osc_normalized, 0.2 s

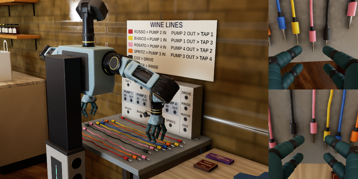R 265 -283 71, -1 0 -100, 100 0 -1, 34, tips 19 -23 132, 19 27 132, -19 27 132, -19 -27 132. L 266 326 72, -1 0 -100, -100 7 1, 35, tips 19 24 132, 19 -27 132, -19 -27 132, -19 27 132. Base. Camera -872 -1325 663, 67 71 -21, 73 -68 1

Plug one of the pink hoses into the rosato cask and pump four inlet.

[0.000, 0.000, 0.000, 0.000, 0.000, 0.000, 0.66, 0.000, 0.000, 0.000, 0.000, -0.023, -0.003, 0.000, -0.023, -0.003, 0.000, 0.024, -0.003, 0.000, 0.000, 0.000, 0.000, 0.000, 0.000, 0.66, 0.000, -0.007, -0.006, 0.000, 0.024, -0.003, 0.000, 0.024, -0.003, 0.000, -0.024, -0.003, 0.000, 0.000, 0.000]
